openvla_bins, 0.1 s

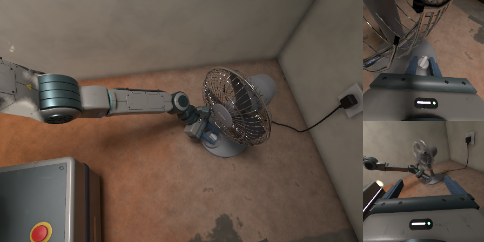R 201 355 451, -10 -88 47, 94 7 33, 110. L 123 62 830, 68 59 45, -45 81 -39, 30. Camera 832, 5 -41 -91

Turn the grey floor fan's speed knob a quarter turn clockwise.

128 128 128 128 128 128 255 128 128 128 128 128 128 121
